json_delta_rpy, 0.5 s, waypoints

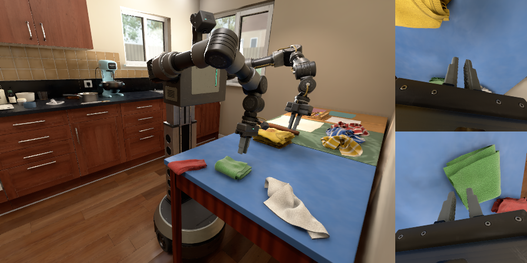R 479 -95 922, 1 -22 -97, 2 -97 22, 22. L 555 202 991, -3 -31 -95, 100 -9 0, 13. Base. Camera 905 -738 1266, -71 62 -33, 66 75 2

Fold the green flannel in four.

{"right": {"position": {"x": -2.8, "y": -55.1, "z": 0.0}, "rotation": {"roll": 12.6, "pitch": 0.8, "yaw": -6.0}}, "left": {"position": {"x": 0.0, "y": 0.6, "z": -0.1}}}
